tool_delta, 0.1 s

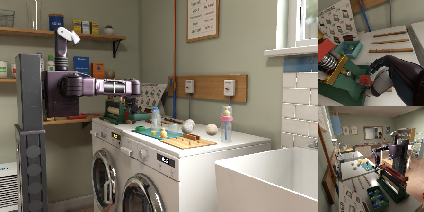R -204 217 1939, -57 57 58, 82 35 46, 43, tips 13 12 104, 20 67 106, 6 67 105, -8 33 55, -18 33 50. Base. Camera 1157, 0 9 100, 100 0 0

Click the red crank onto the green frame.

R506497458500500500499t500500500i500500500m500500500r500500500l501500500 B500500500
